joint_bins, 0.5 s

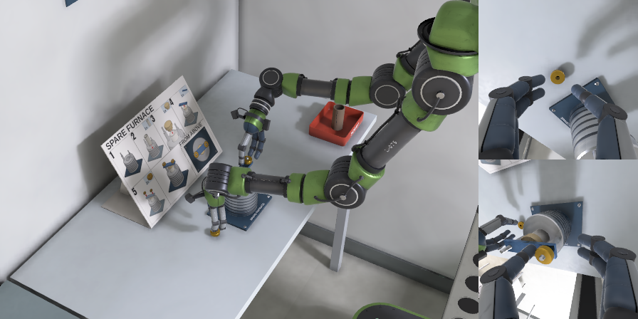R joints -12 26 63 59 -76 96, 614 37 155, 2 34 -94, -5 -94 -34, 63, tips 0 -43 145, 12 38 146, -12 37 146. L joints 8 20 62 37 -62 113, 622 241 61, 0 0 -100, 69 -73 0, 40, tips 0 29 145, 12 -28 147, -12 -28 147. Torso joints 819. Base. Camera -63 1462 1484, 34 -68 -65, -89 -45 1

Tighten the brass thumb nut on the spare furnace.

120 117 146 126 132 138 119 128 129 128 128 128 128 128 128 128 128 127 129 128 128 128 82 128 128 128 128 128 128 128 128 128 128 128 128 128
